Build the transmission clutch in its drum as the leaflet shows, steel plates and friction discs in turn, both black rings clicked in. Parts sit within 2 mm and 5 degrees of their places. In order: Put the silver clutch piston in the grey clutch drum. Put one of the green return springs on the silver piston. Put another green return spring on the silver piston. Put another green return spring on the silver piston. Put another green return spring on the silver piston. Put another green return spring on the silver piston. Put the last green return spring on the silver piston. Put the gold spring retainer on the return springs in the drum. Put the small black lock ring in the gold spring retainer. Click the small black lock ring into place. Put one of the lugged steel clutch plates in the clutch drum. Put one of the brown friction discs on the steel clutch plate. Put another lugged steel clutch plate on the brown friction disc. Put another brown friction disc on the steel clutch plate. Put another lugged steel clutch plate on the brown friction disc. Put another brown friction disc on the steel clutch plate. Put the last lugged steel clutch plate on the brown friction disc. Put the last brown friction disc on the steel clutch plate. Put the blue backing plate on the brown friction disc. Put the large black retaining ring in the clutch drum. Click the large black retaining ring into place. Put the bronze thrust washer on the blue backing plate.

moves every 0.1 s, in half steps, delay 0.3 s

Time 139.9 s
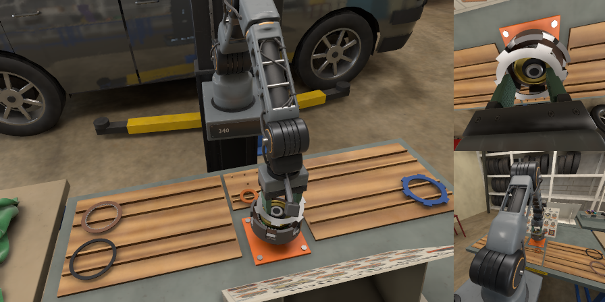C539 R526639370500600501402500478056e512539438

R502500499500502500500
hold
hold
R500504500
R500508500
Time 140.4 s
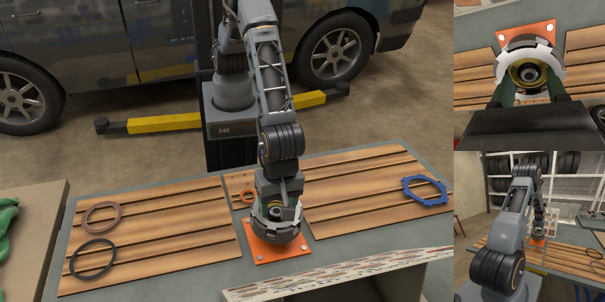C539 R525640370500600500402500479056e512539437

R500508500
R500508500
R500510500
R500510500
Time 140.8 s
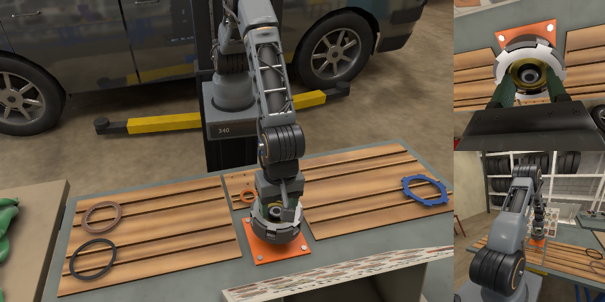C539 R526641370500600501402500479056e512540437

hold
hold
hold
R500500500500500500492
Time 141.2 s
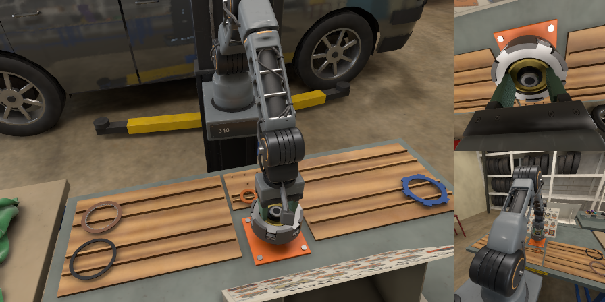C539 R526643370500600500402500479056e513541436

hold
hold
hold
hold
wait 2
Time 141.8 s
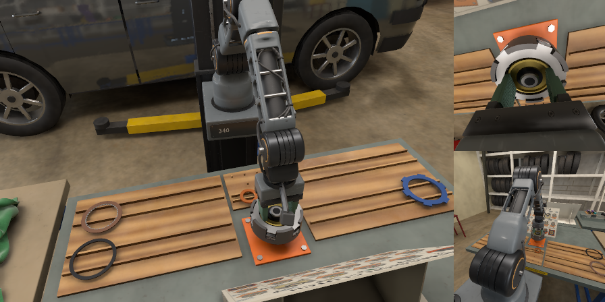C539 R526643370500600500402500479048e513541436

hold
R500494500
R500486500
R500478500
R494476502500500500497
R474478503
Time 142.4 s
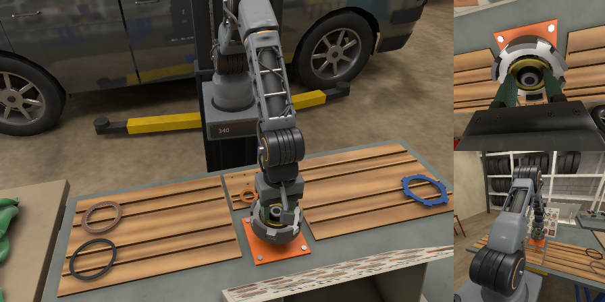C539 R526641370500600500402500479048e512540437

R448480508
R420488511
R400496515
R393502517
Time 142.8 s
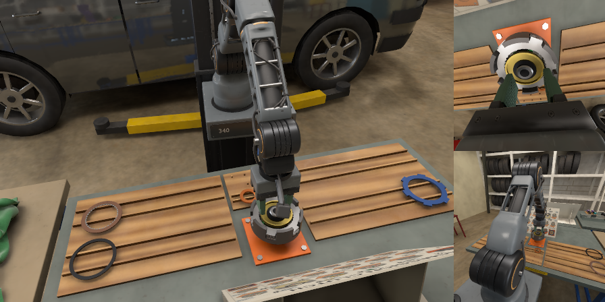C539 R520636371500600500402500479048e510537439

R390506516
R390510516
R393516517
R393524517499500502500
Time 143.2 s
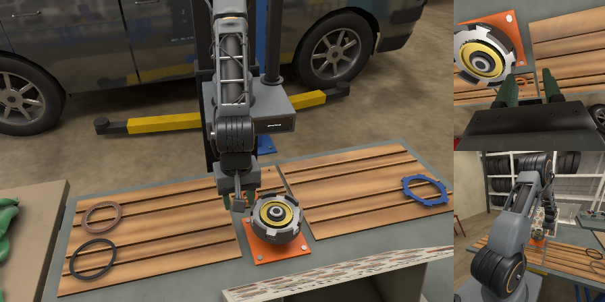C539 R497636374500600500402501479045e499535441

R396528514
R396528514
R394528515
R393528517
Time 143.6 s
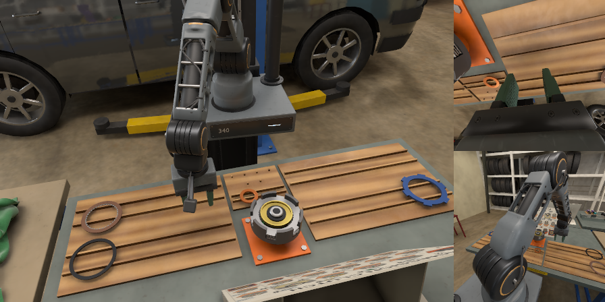C539 R473641378500600500402500479045e489536441

R395528516
R394530515
R394530515
R395528516
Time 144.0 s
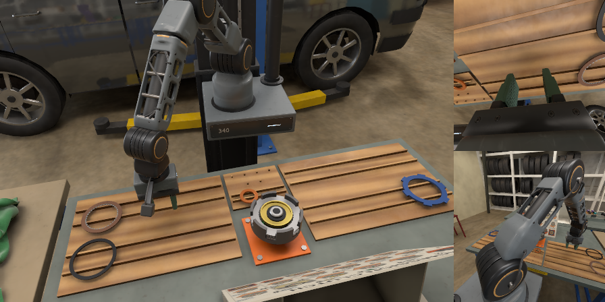C539 R450647381500600500402500479045e477542439

R395528516
R396528514
R404526512
R428520511
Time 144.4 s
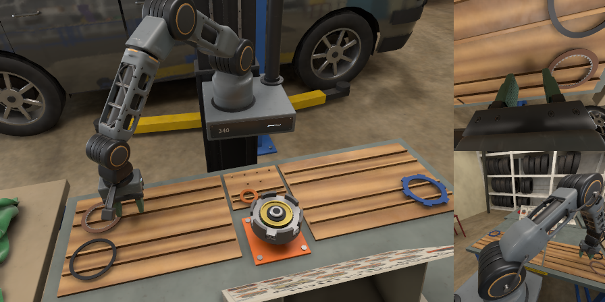C539 R427654384500600500402500479045e464551439

R452514507
R478506502
hold
hold
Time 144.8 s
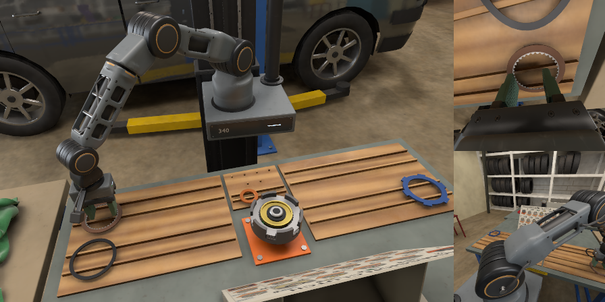C539 R410658387500600500402500479045e456559439

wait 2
R500508500
R500518500
R500520500
R499514498500500500511
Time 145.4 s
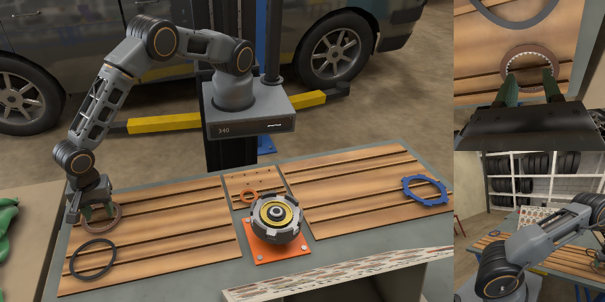C539 R409659387500600500402500479045e455560439

R500508500
hold
hold
hold
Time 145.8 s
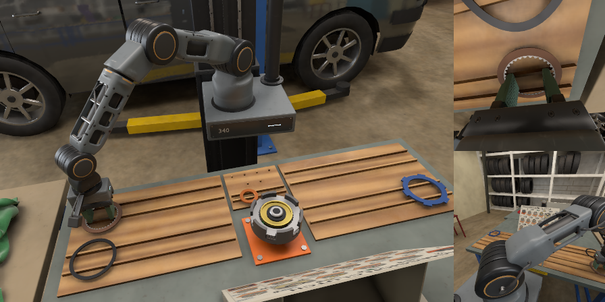C539 R409662386500600500402500479045e455562438

hold
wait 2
R500486500
R504470499
R530468496
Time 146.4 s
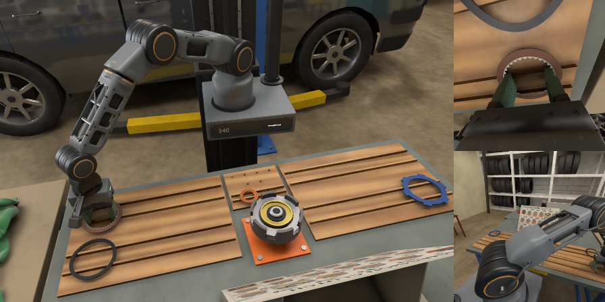C539 R409663387500600500402500479054e455562438

R562474491
R586476487
R597472484
R603470484
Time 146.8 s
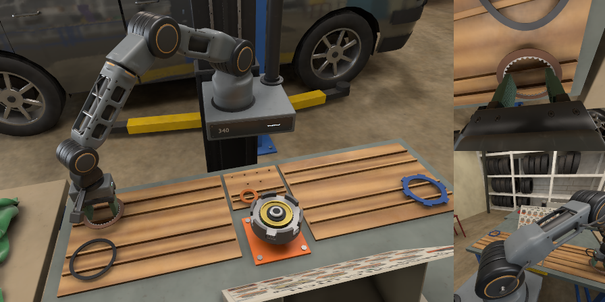C539 R416657386500600500402500479054e459556439

R605468484
R606468485
R604470486
R605470484
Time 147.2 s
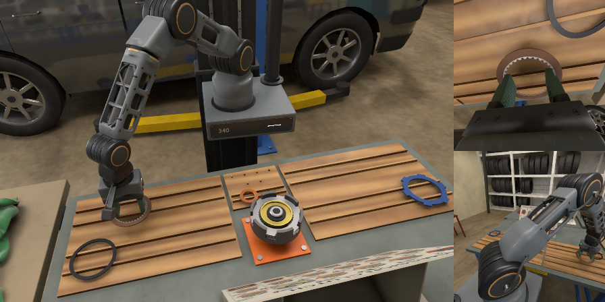C539 R438650382499600500402499479054e471545439

R603470484
R603470484
R605470484
R605472484
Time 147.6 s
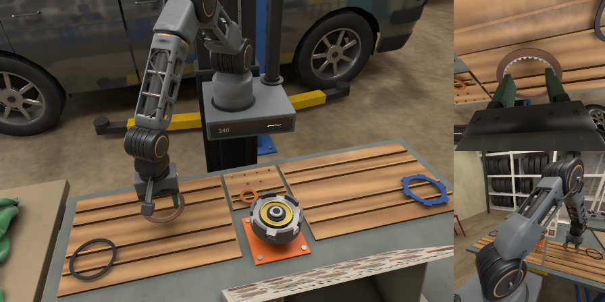C539 R464643379499600500402499479054e483538441

R605474484
R607480483
R607488483
R607494483
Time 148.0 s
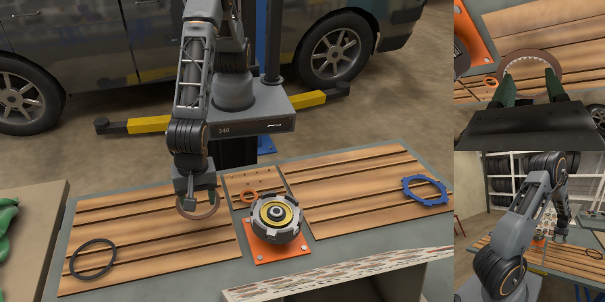C539 R484637376499600500402499479054e494534442

R605500484
R605508484
R598512486
R574516490
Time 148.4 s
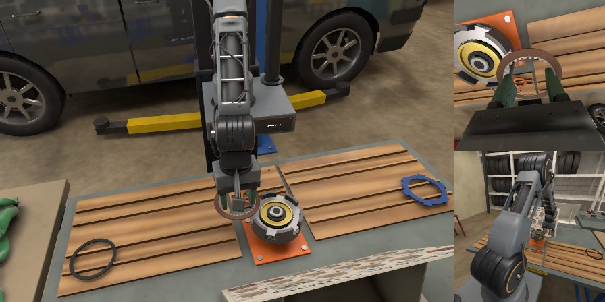C539 R508636373499600500402499479054e505535441

R546516494
R519510495
hold
R500500500
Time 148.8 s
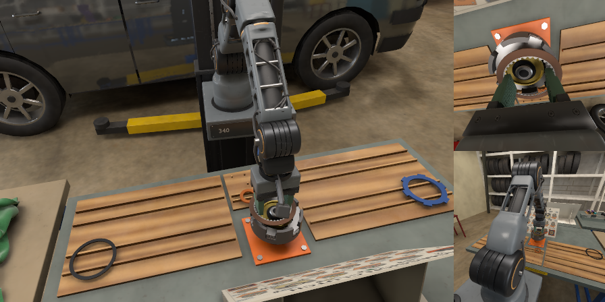C539 R525639370499600500402499479054e512539438

hold
hold
R498504501
R498508501498500499500
R500510500
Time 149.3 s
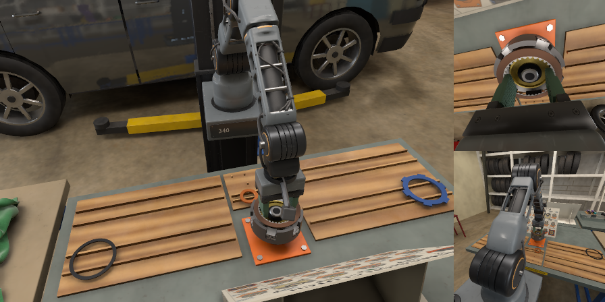C539 R526639370499600500402499479054e512539438

R500508500
R500508500
R500510500
hold
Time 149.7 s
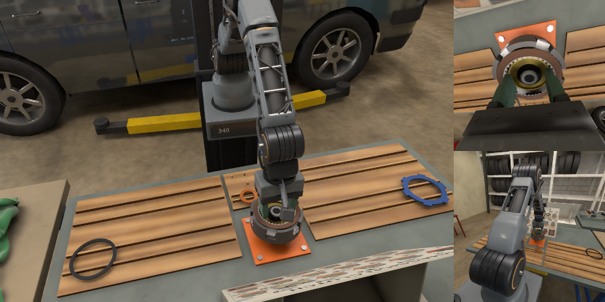C539 R525641370500600499402500479054e512539437

hold
hold
hold
R500500500500500500492
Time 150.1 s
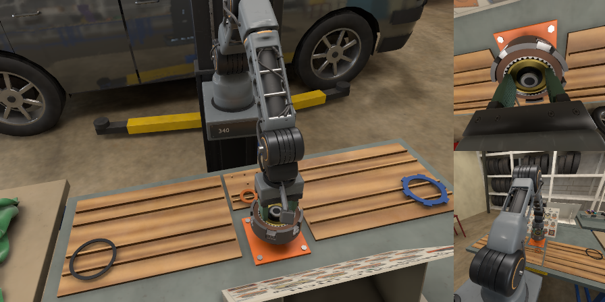C539 R526643370500600499402500479054e513540437

hold
hold
hold
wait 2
R500494500
